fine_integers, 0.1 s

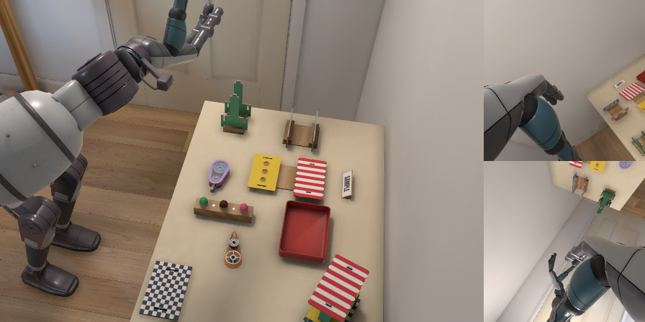R 656 -66 1343, 21 79 58, 18 55 -82, 119, tips 21 -14 152, 30 130 154, 6 130 154. L 705 331 1264, 0 0 -100, -100 0 0, 119, tips 22 14 152, 30 -130 154, 6 -130 154. Base. Camera 940 -886 1885, -15 64 -76, 97 25 2
65611,-6581,134306,-9530,1075,-2699,11900,2143,-1367,15189,2990,12963,15358,577,13032,15449,70477,33107,126403,-22213,22208,11,11900,2152,1366,15190,2992,-12962,15359,582,-13011,15448,0,0,0

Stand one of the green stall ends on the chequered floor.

69209,-3915,132637,-7438,5680,-515,11900,2124,-1353,15192,2996,12954,15362,572,13022,15453,70547,33212,126373,-22219,22215,9,11900,2152,1366,15190,2992,-12962,15359,582,-13012,15448,3,-12,2
